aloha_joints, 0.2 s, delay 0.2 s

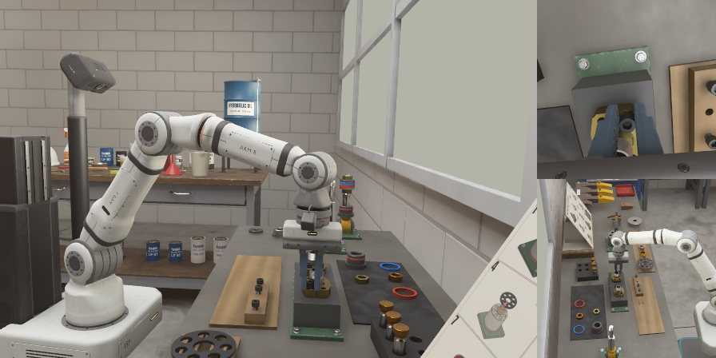R joints 16 30 75 0 75 70, 635 -167 91, 0 0 -100, -100 -6 0, 15. Torso joints 277. Base. Camera 679 -957 397, -16 98 -13, 99 17 2
[0.284, 0.522, 1.314, 0.003, 1.308, 1.226, 0.14, 0.277, 0.000, 0.000, 0.000]

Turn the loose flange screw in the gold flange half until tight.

[0.282, 0.500, 1.348, 0.004, 1.293, 2.173, 0.10, 0.277, 0.000, 0.000, 0.000]
